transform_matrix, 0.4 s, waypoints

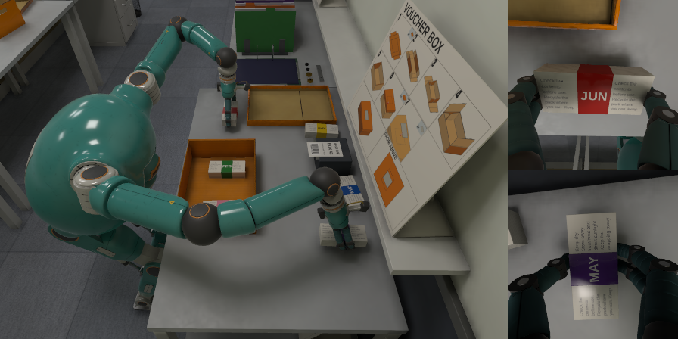R 759 -262 49, 38 -1 -93, -5 -100 -1, 48, tips 0 -33 145, 12 33 146, -12 33 146. L 396 309 49, -1 0 -100, -2 -100 0, 120, tips 0 70 146, 12 -67 147, -12 -67 147. Base. Camera 516 -806 871, -2 70 -72, 100 1 -1
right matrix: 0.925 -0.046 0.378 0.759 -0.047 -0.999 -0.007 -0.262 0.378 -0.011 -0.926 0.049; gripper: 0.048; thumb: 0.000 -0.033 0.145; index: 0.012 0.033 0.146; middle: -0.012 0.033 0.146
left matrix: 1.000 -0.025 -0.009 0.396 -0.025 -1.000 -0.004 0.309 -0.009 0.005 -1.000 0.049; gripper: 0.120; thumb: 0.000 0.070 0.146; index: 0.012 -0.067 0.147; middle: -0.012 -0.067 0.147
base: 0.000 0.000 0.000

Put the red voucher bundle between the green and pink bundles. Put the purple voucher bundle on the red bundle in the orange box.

right matrix: 0.925 -0.035 0.379 0.693 -0.039 -0.999 0.004 -0.265 0.379 -0.019 -0.925 0.119; gripper: 0.034; thumb: 0.000 0.000 0.132; index: 0.012 0.005 0.138; middle: -0.012 0.006 0.138
left matrix: 0.961 -0.275 -0.005 0.381 -0.275 -0.961 -0.004 0.233 -0.003 0.005 -1.000 0.117; gripper: 0.105; thumb: 0.000 0.034 0.152; index: 0.012 -0.037 0.150; middle: -0.012 -0.035 0.149
